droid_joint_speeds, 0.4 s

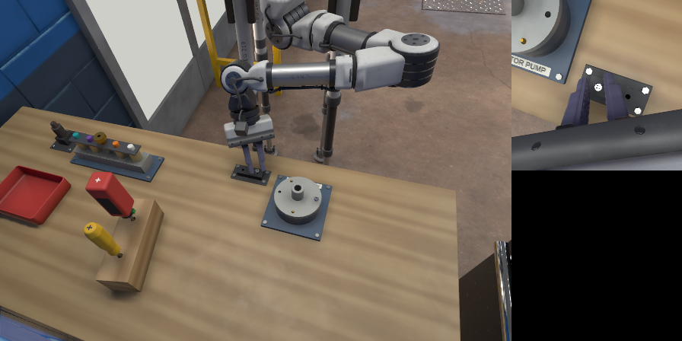R joints -56 97 85 145 108 96 -109, 607 -47 44, 43 17 -89, 35 -94 -1, 19. Torso joints 589. Base. Camera 1073 80 681, -57 -16 -80, -14 99 -10

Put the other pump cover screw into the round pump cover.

[0.00, -0.02, 0.06, 0.00, 0.06, -0.02, -0.01, 0.83, 0.000, 0.000, 0.000, 0.000]
